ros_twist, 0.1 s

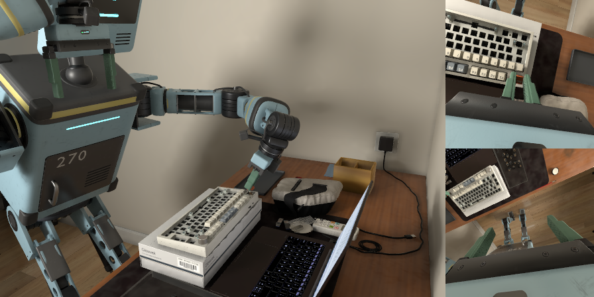R 400 -149 1216, 1 0 -100, 0 -100 0, 110. L 527 265 884, -44 -8 -89, -19 98 0, 16. Base. Camera 1073 -561 1319, -59 75 -31, 79 61 -2

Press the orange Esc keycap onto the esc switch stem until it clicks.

right_twist: {linear: {x: 0.000, y: 0.000, z: 0.000}, angular: {x: 0.00, y: 0.00, z: 0.00}}
right_gripper: {position: 0.110}
left_twist: {linear: {x: 0.003, y: 0.000, z: -0.023}, angular: {x: 0.00, y: 0.00, z: 0.00}}
left_gripper: {position: 0.015}
cmd_vel: {linear: {x: 0.000, y: 0.000}, angular: {z: 0.00}}
